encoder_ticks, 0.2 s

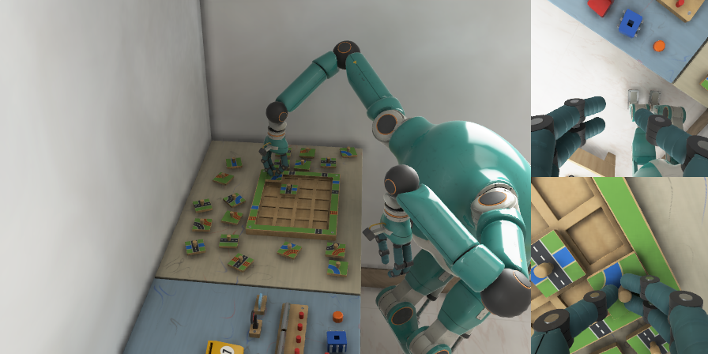R joints 75 123 -71 116 104 -59 72, 366 -513 45, 2 -3 -100, 53 -85 4, 2, tips 0 -9 145, 12 9 147, -12 12 146. L joints 105 81 -37 127 -64 111 -12, 376 227 240, 1 1 -100, 0 -100 -1, 27, tips 0 23 145, 12 -21 146, -12 -21 146. Torso joints 353. Base. Camera 1010 1091 1199, -29 -77 -56, -93 37 -2
2896,3445,1240,3364,3230,1378,2862,2,0,-9,145,12,9,147,-12,12,146,3241,2974,1629,3495,1322,3315,1908,27,0,23,145,12,-21,146,-12,-21,146,353,0,0,2048

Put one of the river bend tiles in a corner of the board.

2901,3464,1212,3359,3276,1425,2803,0,0,-6,144,12,8,147,-12,11,146,3241,2974,1629,3495,1322,3315,1909,27,0,23,145,12,-22,146,-12,-22,146,353,0,0,2048
